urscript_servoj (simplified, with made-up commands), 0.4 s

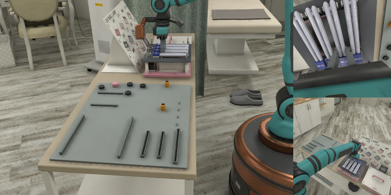R joints -15 3 107 0 70 -9, 648 161 101, -1 0 -100, -41 91 0, 24. Camera -35 1363 610, 48 -73 -48, -85 -53 -5
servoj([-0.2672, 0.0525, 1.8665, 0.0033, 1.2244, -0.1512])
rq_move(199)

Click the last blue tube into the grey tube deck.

servoj([-0.2681, 0.0577, 1.8788, 0.0037, 1.2090, -0.1507])
rq_move(255)
